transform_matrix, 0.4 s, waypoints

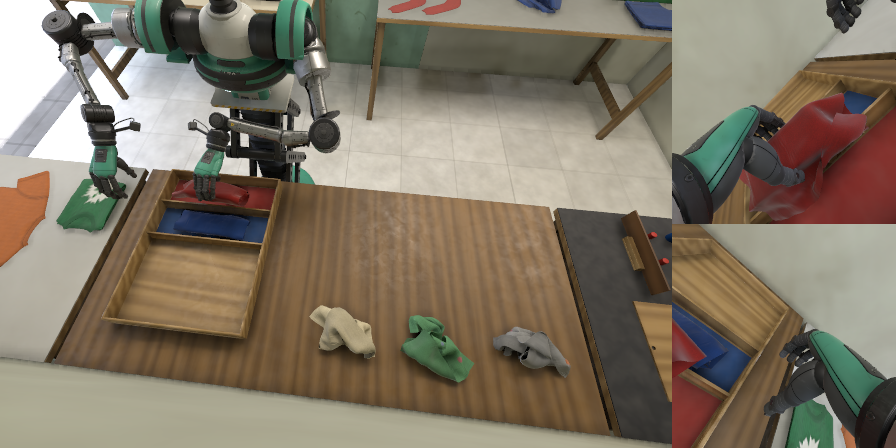R 450 -299 175, 10 2 -99, 99 8 10, 72, tips 13 -7 124, 22 80 126, 4 81 125, -13 79 122, -28 80 109. L 404 -56 135, 31 -2 -95, -92 24 -30, 70, tips 18 -2 125, 21 -92 128, 4 -84 127, -13 -82 122, -28 -84 109. Base. Camera 931 423 962, -47 -5 -88, -11 99 1
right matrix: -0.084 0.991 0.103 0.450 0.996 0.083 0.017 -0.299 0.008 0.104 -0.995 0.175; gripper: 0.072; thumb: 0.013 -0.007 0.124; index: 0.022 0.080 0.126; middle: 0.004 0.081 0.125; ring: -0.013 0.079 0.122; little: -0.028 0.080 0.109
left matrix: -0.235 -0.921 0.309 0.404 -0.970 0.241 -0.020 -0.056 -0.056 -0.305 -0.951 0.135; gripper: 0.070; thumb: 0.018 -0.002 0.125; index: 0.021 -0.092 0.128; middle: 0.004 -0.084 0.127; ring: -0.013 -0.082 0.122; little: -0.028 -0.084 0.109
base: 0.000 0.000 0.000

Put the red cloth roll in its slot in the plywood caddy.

right matrix: -0.085 0.991 0.103 0.450 0.996 0.084 0.017 -0.298 0.008 0.104 -0.995 0.175; gripper: 0.073; thumb: 0.013 -0.007 0.125; index: 0.022 0.081 0.125
left matrix: -0.232 -0.920 0.315 0.403 -0.971 0.238 -0.020 -0.055 -0.056 -0.311 -0.949 0.133; gripper: 0.056; thumb: 0.016 -0.022 0.125; middle: 0.004 -0.067 0.123; little: -0.028 -0.085 0.109
